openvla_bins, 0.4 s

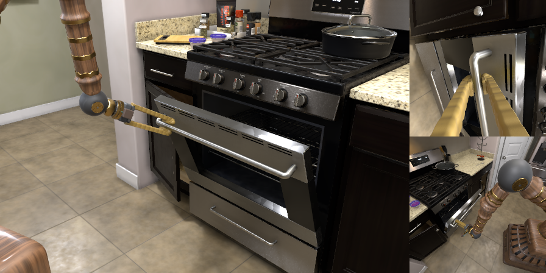R -148 -41 1511, 73 24 64, 35 -94 -4, 17. Camera 1196, 0 -91 -41

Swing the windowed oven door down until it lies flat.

86 190 111 142 134 116 0
